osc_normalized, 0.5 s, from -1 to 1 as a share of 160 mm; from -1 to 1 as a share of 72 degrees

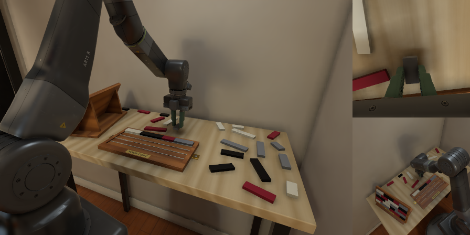R 577 -19 39, 1 1 -100, 7 -100 -1, 23. Base. Camera -20 -363 342, 80 47 -37, 51 -86 0

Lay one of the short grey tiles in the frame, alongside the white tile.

[-0.325, 0.341, 0.160, 0.027, -0.043, -0.441, 0.75, 0.000, 0.000, 0.000]
